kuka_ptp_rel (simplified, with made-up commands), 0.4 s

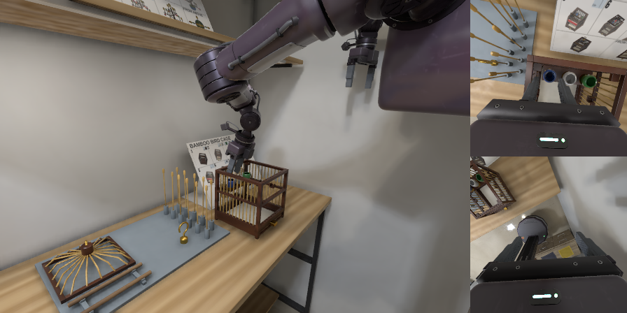R joints -17 139 23 111 -68 42 138, 439 -314 528, 0 0 -100, 0 -100 0, 110. L joints 63 22 -78 68 -72 -40 151, 590 129 201, 28 13 -95, 42 -91 0, 39. Torso joints 944. Base. Camera -111 544 487, 83 -50 -27, -51 -86 4

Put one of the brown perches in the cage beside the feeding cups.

R: PTP_REL {A1 -0.08, A2 0.11, A3 0.05, A4 -0.12, A5 0.01, A6 0.08, A7 -0.01}
L: PTP_REL {A1 3.72, A2 10.75, A3 -3.28, A4 18.69, A5 -6.67, A6 5.03, A7 2.59}
L: GRIP(25.8)
